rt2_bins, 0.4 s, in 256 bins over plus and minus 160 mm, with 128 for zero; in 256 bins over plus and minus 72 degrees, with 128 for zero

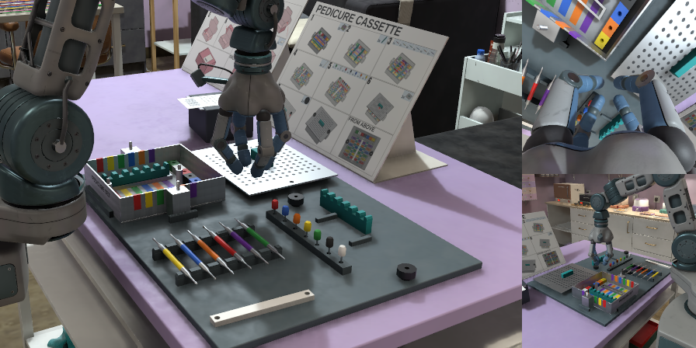R 548 -38 89, 0 0 -100, 99 -12 0, 29, tips 0 -24 158, 23 0 157, 0 24 157, -24 0 157. Base. Camera -19 -1006 544, 48 79 -39, 86 -51 2

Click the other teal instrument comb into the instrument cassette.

0 165 89 128 128 128 99 208 128 128 128 128 128 128 128 128 128 128 128 128 128 128 128
